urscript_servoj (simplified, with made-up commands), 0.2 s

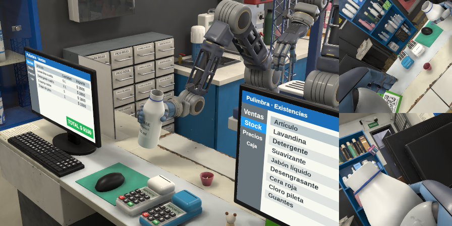R joints -11 39 -13 119 -2 -70 89, 821 -94 171, 77 63 -7, 63 -75 18, 50, tips 13 9 104, 17 72 105, 3 71 105, -11 70 102. L joints 4 -22 -5 118 5 47 -12, 526 167 334, 0 0 -100, -100 0 0, 81, tips 13 10 103, 18 -89 104, 3 -89 105, -11 -90 102. Torso joints 632. Camera 1671 894 697, -63 -68 -37, -73 68 -1
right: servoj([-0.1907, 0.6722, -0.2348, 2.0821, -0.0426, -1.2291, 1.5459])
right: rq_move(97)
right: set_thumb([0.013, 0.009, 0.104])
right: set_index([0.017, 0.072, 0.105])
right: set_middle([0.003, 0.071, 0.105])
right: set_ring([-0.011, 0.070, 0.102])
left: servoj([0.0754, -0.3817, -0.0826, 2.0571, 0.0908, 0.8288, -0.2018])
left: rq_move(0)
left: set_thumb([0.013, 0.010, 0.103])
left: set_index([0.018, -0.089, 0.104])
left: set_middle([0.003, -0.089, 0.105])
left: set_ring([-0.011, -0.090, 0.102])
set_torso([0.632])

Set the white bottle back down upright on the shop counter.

right: servoj([-0.1245, 0.7499, -0.1501, 2.0709, -0.0147, -1.2954, 1.7214])
right: rq_move(144)
right: set_thumb([0.014, 0.017, 0.104])
right: set_index([0.018, 0.066, 0.105])
right: set_middle([0.003, 0.070, 0.105])
right: set_ring([-0.010, 0.067, 0.102])
